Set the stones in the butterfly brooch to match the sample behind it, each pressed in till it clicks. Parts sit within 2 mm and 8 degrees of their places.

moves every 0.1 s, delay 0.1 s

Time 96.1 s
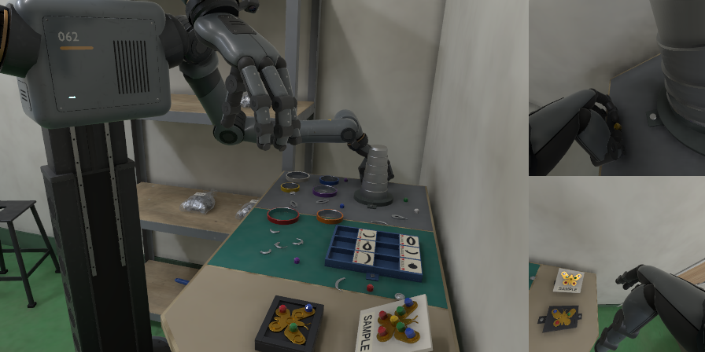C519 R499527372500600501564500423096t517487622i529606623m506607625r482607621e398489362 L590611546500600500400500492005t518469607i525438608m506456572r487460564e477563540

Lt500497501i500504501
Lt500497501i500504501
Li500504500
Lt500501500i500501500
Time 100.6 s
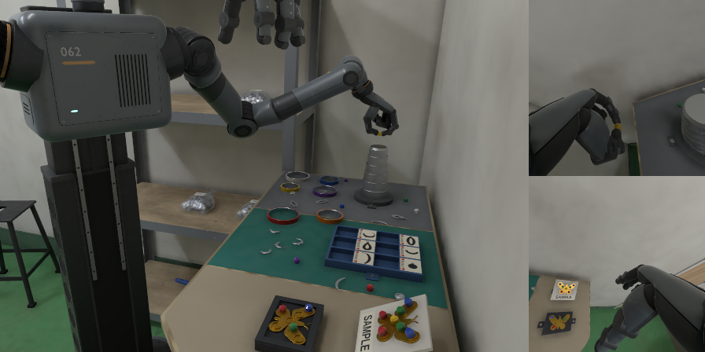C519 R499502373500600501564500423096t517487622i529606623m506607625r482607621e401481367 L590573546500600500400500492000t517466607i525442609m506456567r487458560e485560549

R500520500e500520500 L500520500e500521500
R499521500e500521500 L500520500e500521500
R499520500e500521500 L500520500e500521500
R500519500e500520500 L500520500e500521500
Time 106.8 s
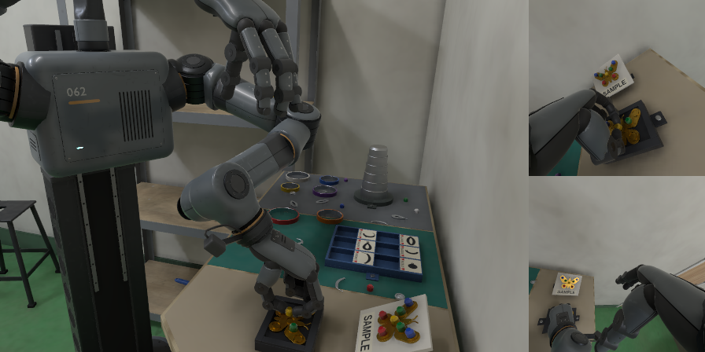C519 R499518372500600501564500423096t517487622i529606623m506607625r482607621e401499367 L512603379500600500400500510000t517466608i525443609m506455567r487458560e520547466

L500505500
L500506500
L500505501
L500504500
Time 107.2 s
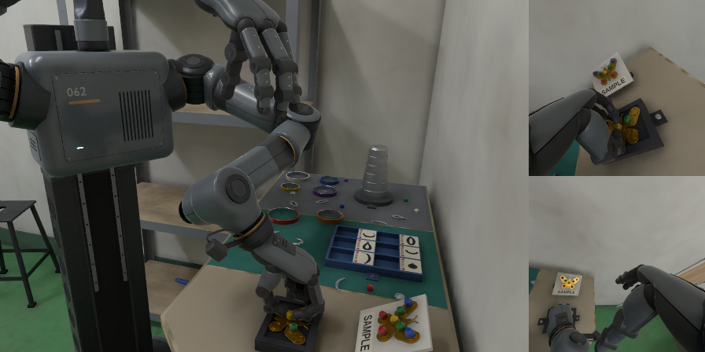C519 R499518372500600501564500423096t517487622i529606623m506607625r482607621e401499367 L512605379500600500400500510000t517466608i525443609m506455567r487458560e519548466

hold
L500501500
hold
hold
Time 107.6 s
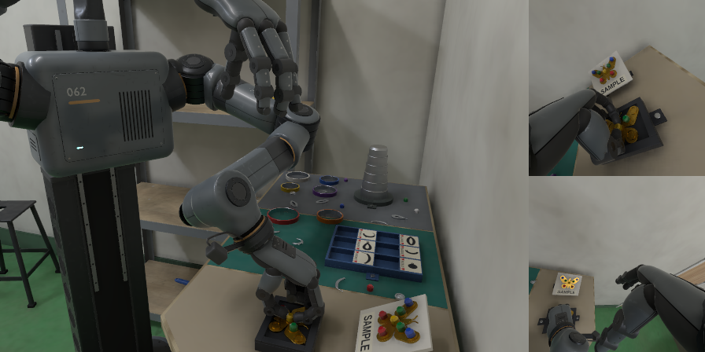C519 R499518372500600501564500423096t517487622i529606623m506607625r482607621e401499367 L512606379500600500400500510000t517466607i525443609m506455567r487458560e519548466

Li500503498
Lt501496499i500504498r500500499
Lt501495499m500500498
Lt501495498i500505497r500499498
Lt501494498m500500498r500499498
Lt501496499
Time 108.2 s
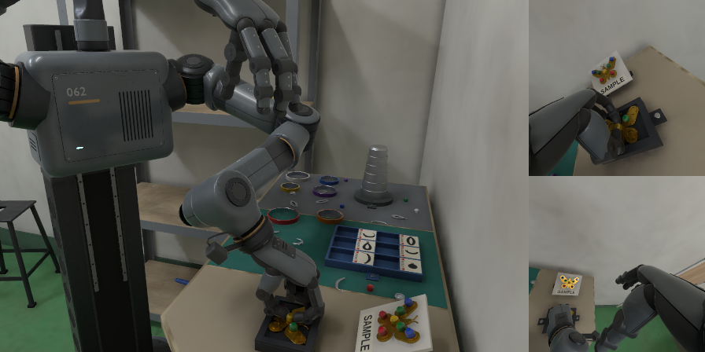C519 R499518372500600501564500423096t517487622i529606623m506607625r482607621e401499367 L512606379500600500400500510000t517465607i525443609m506455565r487458558e519548466

Lt501499500i500502500m500500501r500501501
Lt500501500i500499500
Lt500502500i500498500
Lt500502500i500498500
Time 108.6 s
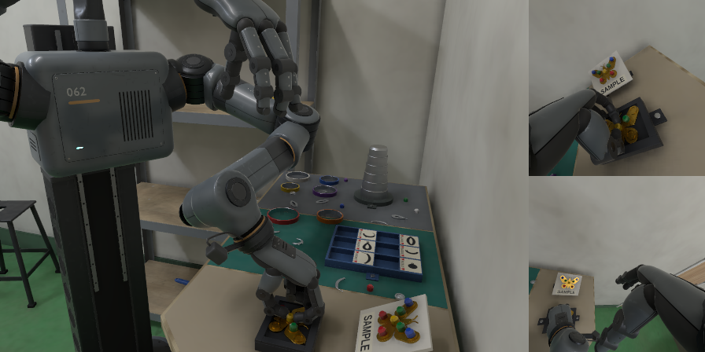C519 R499518372500600501564500423096t517487622i529606623m506607625r482607621e401499367 L512606379500600500400500510000t517466607i525443609m506455566r487458558e519548466

Lt500503500i500498500
Lt500505500i500494500m500500501r500500501
Lm500501505r500501504
Lm500500506r500501506
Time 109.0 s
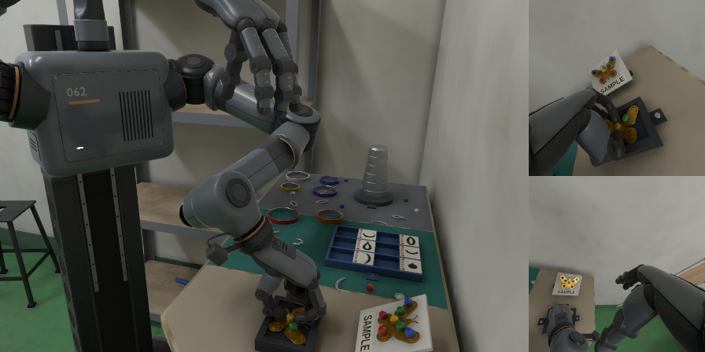C519 R499518372500600501564500423096t517487622i529606623m506607625r482607621e401499367 L513606379500600500400500510007t517470607i525438609m506455566r487458559e519548466

Li500499500m500500506r500501505
Lm500500504r500500504
L500497500
L500494500m500500502
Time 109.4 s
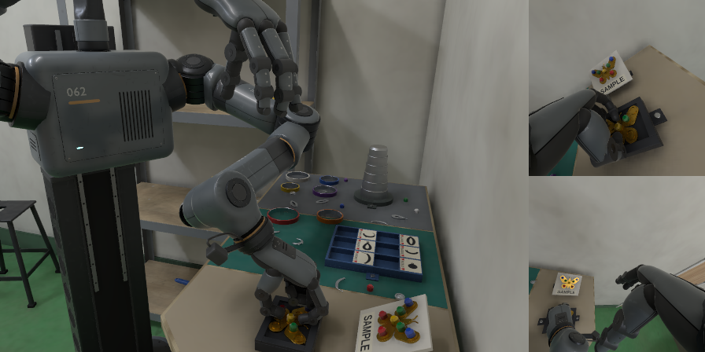C519 R499518372500600501564500423096t517487622i529606623m506607625r482607621e401499367 L513606379500600500400500510010t517472607i526435609m506456573r487460565e519548466

L499493501r500500501
L497495501e502495501
L494496502
L491497503
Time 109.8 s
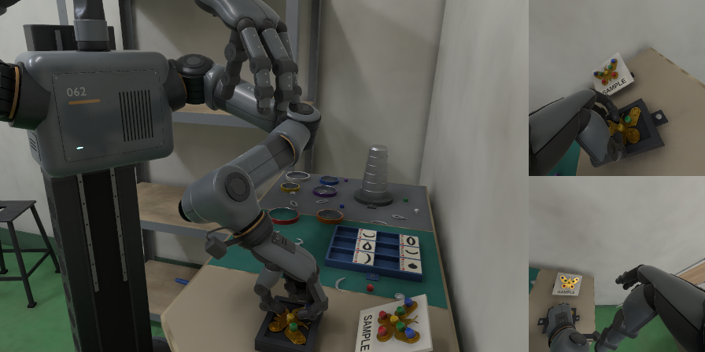C519 R499518372500600501564500423096t517487622i529606623m506607625r482607621e401499367 L512604379500600500400500510010t517472607i526435609m506456575r487460567e520547466

L491499503
L492501502
L495504502
L499506501
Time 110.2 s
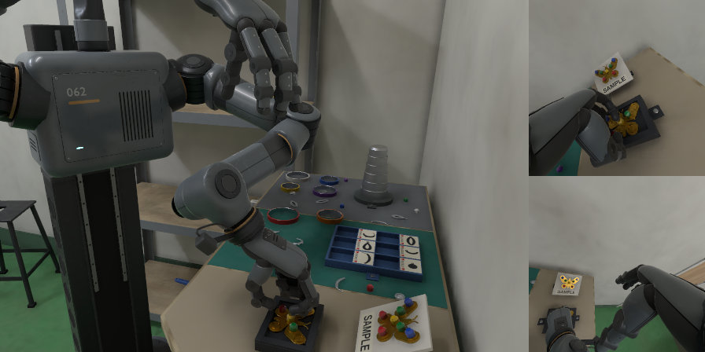C519 R499518372500600501564500423096t517487622i529606623m506607625r482607621e401499367 L509603380500600500400500510010t517472607i526435609m506456575r487460567e520547466

L500510500
L500514501
L499516501
L499516501i500498504
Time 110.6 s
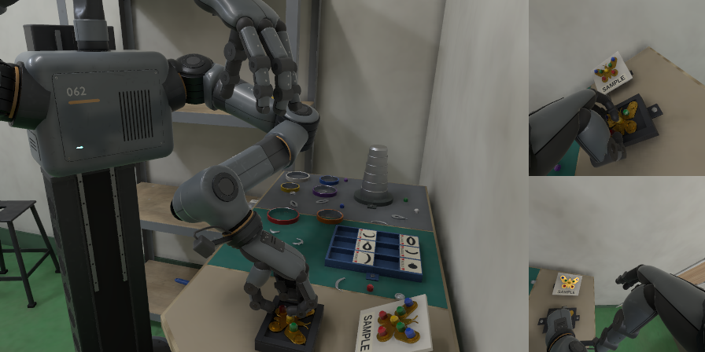C519 R499518373500600500564500423096t517487622i529606623m506607625r482607621e401499367 L509604380501600499400502509009t517472607i526437606m506456575r487460567e519548466

R501501498 L498516501
L498514501i500496506
L498509501i500496507
L498502501i500495508
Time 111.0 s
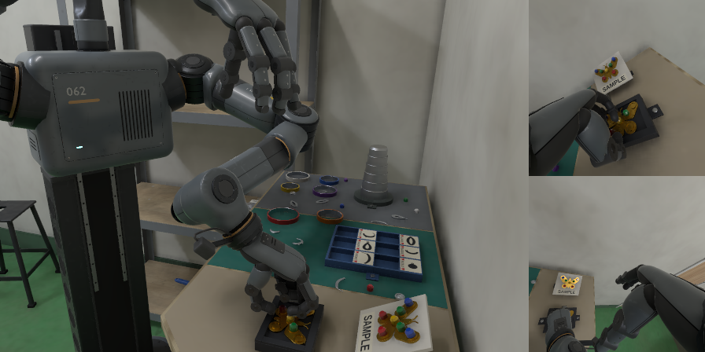C519 R498518373500600500564500423096t517487622i529606623m506607625r482607621e401499367 L509604380502600498400502509009t517472607i525437605m506456575r487460567e519548466

L498498501
L499495501i500495505
L501495501
L501496500
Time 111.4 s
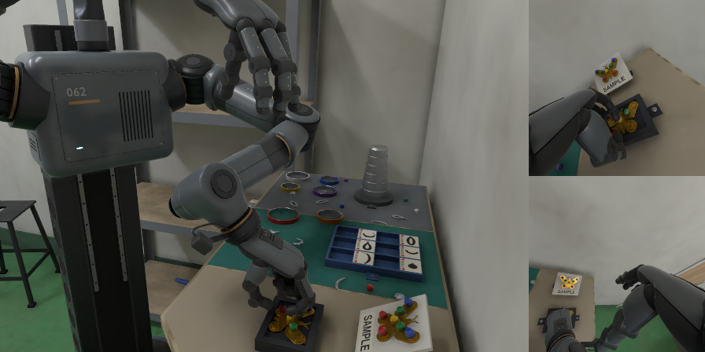C519 R499518372500600501564500423096t517487622i529606623m506607625r482607621e401499367 L508603380501600500400501510010t517472607i526434612m506456575r487460567e519548466

Li500502497
Li500503496
hold
hold
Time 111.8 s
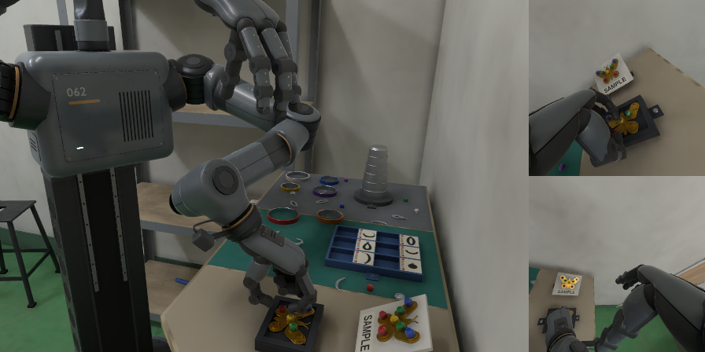C519 R499518372500600501564500423096t517487622i529606623m506607625r482607621e401499367 L508602380500600500400500510011t517472607i526434610m506456575r487460567e519547466

L500495500i500501499e502494500
L500490501
L501481501
L502474502500501500500
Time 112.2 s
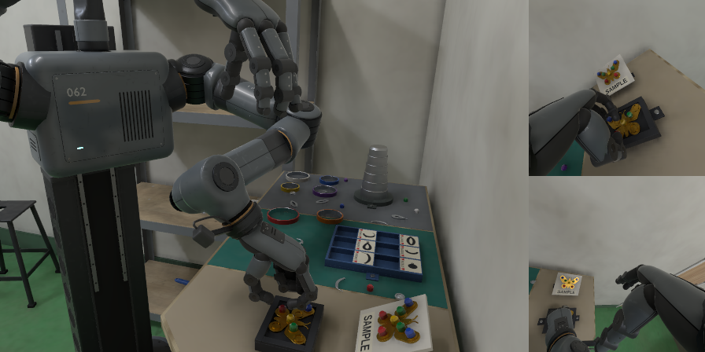C519 R499518372500600501564500423096t517487622i529606623m506607625r482607621e401499367 L508599381500600500400500510010t517472607i526436609m506456575r487460567e520545466

L508467507500503500500
L514464514500505500500
L522464523500507500500e517480531
L528466529500509500500e518477540
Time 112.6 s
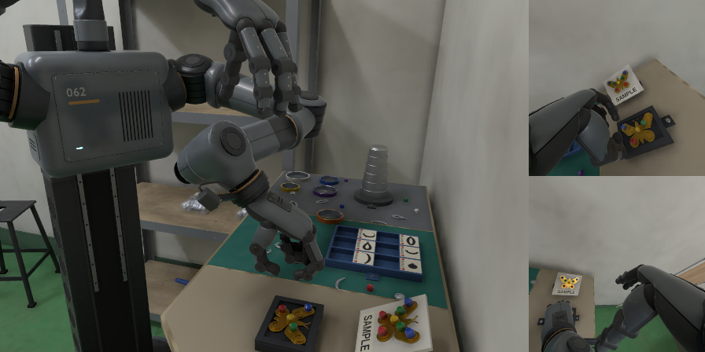C519 R499518372500600501564500423096t517487622i529606623m506607625r482607621e401499367 L513584385500600500401500515010t517472607i526436609m506456575r487460567e526538474

L532472533500510500500e516479549
L534477535500511500500e512480554
L534481536501511500500
L534483537501512500500
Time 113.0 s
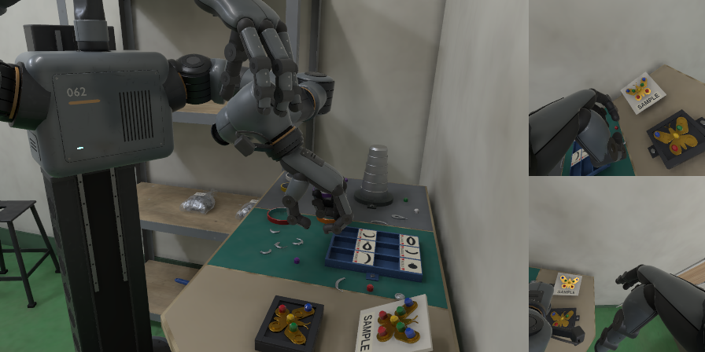C519 R499518373500600501564500423096t517487622i529606623m506607625r482607621e401499367 L527573399500600499405501530010t517472607i526436609m506456575r487460567e531529497

L534487538501512500500
L535489539500512500500
L534490540500512500500
L534492541500512500500
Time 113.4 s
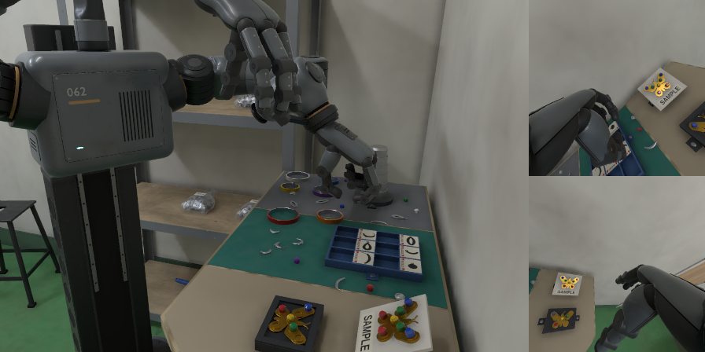C519 R499518372500600501564500423096t517487622i529606623m506607625r482607621e401499367 L540568413500600500411500545010t517472607i526436609m506456575r487460567e530522516

L534494542500512500500
L533495542500512500500
L532496542500512500500
L532498542500513500500
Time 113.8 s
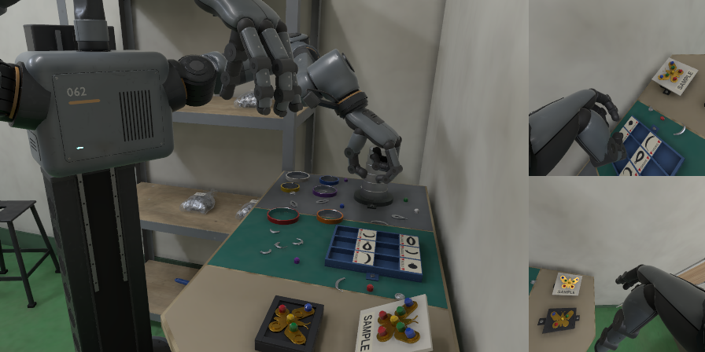C519 R499518373500600501564500423096t517487622i529606623m506607625r482607621e401499367 L557565433500600500422500562010t517472607i526436609m506456575r487460567e516505539

L532500544500513500500
L531501543500513500500
L530503544501513500500
L529504544501513500500e490496508
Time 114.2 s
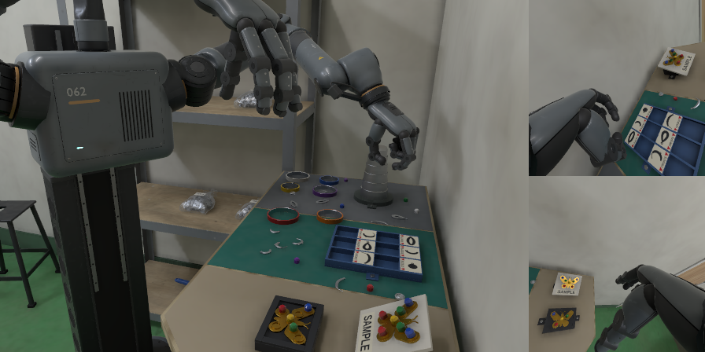C519 R499518373500600501564500423096t517487622i529606623m506607625r482607621e401499367 L569565449500600500433501574010t517472607i526436609m506456575r487460567e509498545

L528505544500513501500
L528507545500513501500
L527510545501513500500
L526511544501513500500
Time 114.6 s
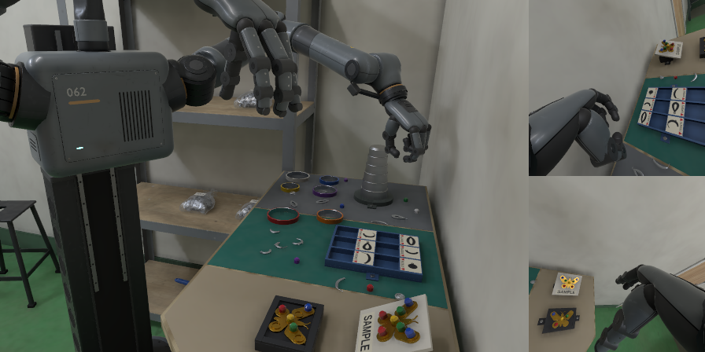C519 R499518372500600501564500423096t517487622i529606623m506607625r482607621e401499367 L582567469500600499448500585010t517472607i526436609m506456575r487460567e506497547

L525513544500513500500
L525516544500513500500
L524520543500512500500
L522523541500511500500
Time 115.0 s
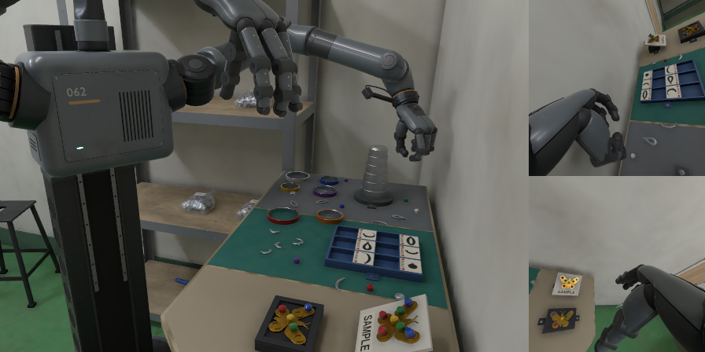C519 R499518373500600501564500423096t517487622i529606623m506607625r482607621e401499367 L595574490500600500467500594010t517472607i526436609m506456575r487460567e512502544

L520529540500511500500
L518535535500510499500
L514540526501506499500
L509542517501504500500
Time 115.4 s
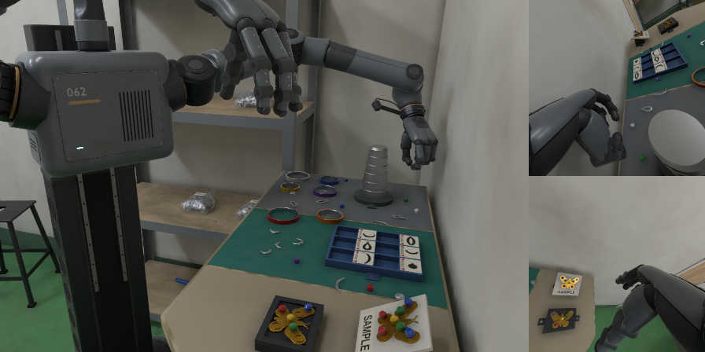C519 R499518373500600501564500423096t517487622i529606623m506607625r482607621e401499367 L602585505500600499480501598010t517472607i526436609m506456575r487460567e518510538

L504537508
L501532503
L500522500
L499514500e500510501
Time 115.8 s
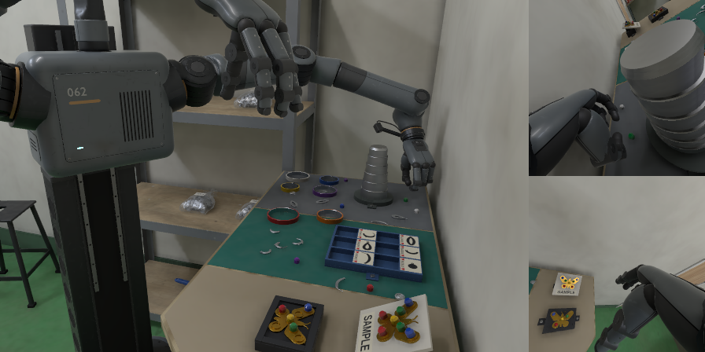C519 R499518372500600501564500423096t517487622i529606623m506607625r482607621e401499367 L605601509500600500484500599010t517472607i526436609m506456575r487460567e524520532

L500507500
L500504501
L500501500
hold
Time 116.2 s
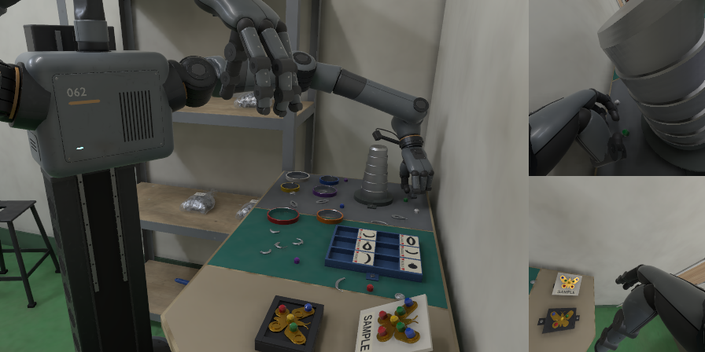C519 R499518373500600501564500423096t517487622i529606623m506607625r482607621e401499367 L605606509500600500484500599010t517472607i526436609m506456575r487460567e524523532

hold
hold
L499503502e498504504
L498507503
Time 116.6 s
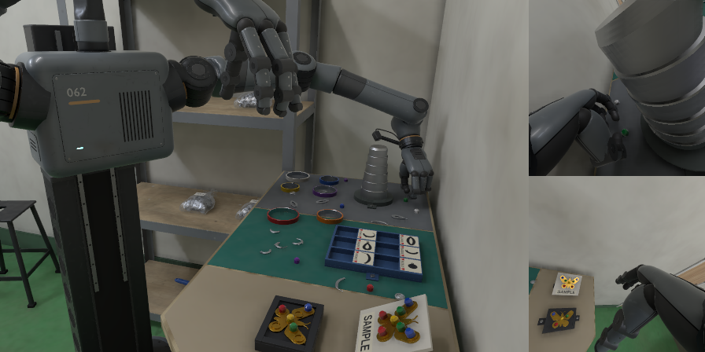C519 R499518372500600501564500423096t517487622i529606623m506607625r482607621e401499367 L605606509500600500484500599010t517472607i526436609m506456575r487460567e524524533

L498511503
L500510501
L500508499
L500506499
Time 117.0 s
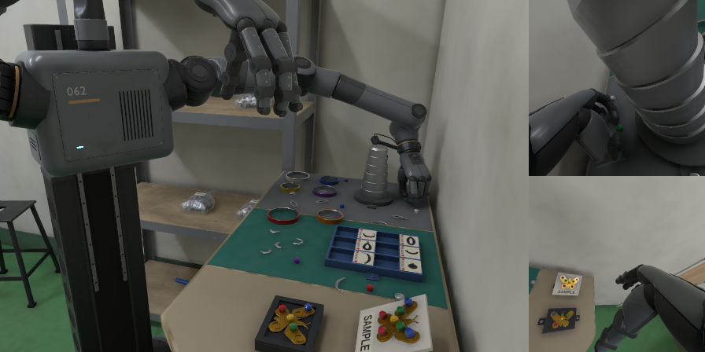C519 R499518373500600501564500423096t517487622i529606623m506607625r482607621e401499367 L604610510500600500484500599010t517472607i526436609m506456575r487460567e524527532

L500504500e499506503
hold
L499503501500500500500t500500501i500500501
hold
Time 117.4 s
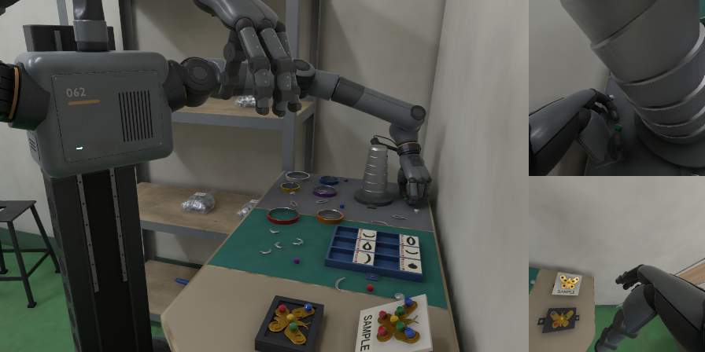C519 R499518372500600501564500423096t517487622i529606623m506607625r482607621e401499367 L604611510500600500484500599010t517472607i526436608m506456575r487460567e524528533

hold
L500503500t501500501
Li500499501
hold
Lt501501501
L500502500
L500501500t501498501i500502501
Lt500496500i499505500
L500501500
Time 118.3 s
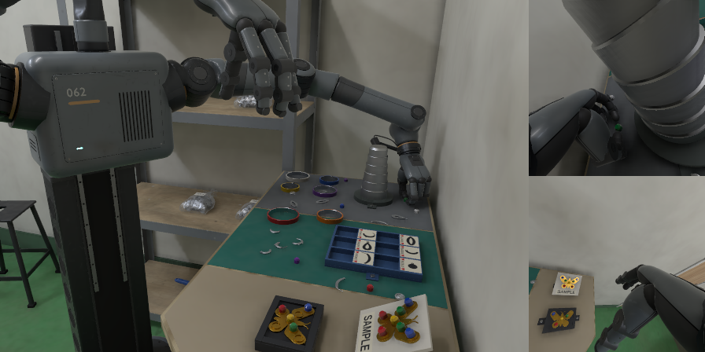C519 R499518372500600501564500423096t517487622i529606623m506607625r482607621e401499367 L604611510500600500484500599007t518470608i525437609m506456575r487460567e524528533

Li500506500
Lt500498500i500505500
Li500505500
Lt500497500i500505500
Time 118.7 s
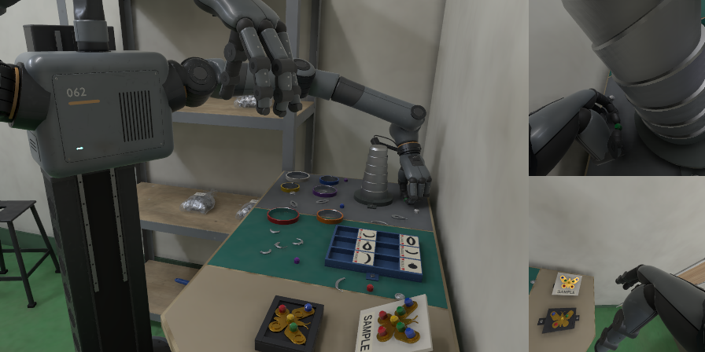C519 R499518372500600501564500423096t517487622i529606623m506607625r482607621e401499367 L604611510500600500484500599002t517467608i525443609m506456575r487460567e524528533

Lt500500499i500502499
Lt501498498i500503497m500500497r500500498
Lt501495497i500505496r500500497
L500500501t501496498i500503498m500500497
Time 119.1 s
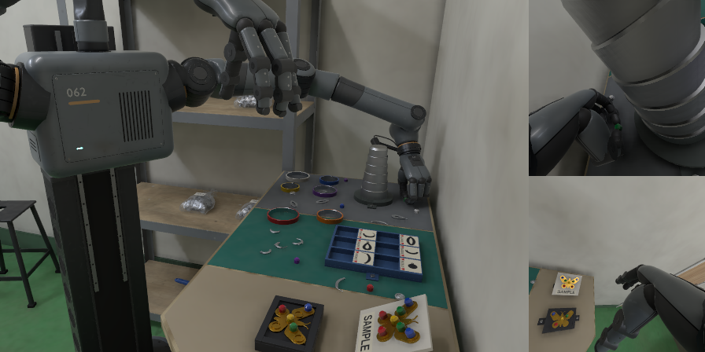C519 R499518372500600501564500423096t517487622i529606623m506607625r482607621e401499367 L604611510500600500484500599001t517467607i525444608m506456573r487459566e524528533

L499495500t500497500i500503500m500500497r500500497
L499488500t501498500i500502500m500500497r500500497e497495508
L500479500m500500497
L499471500t501498499m500500497r500499498
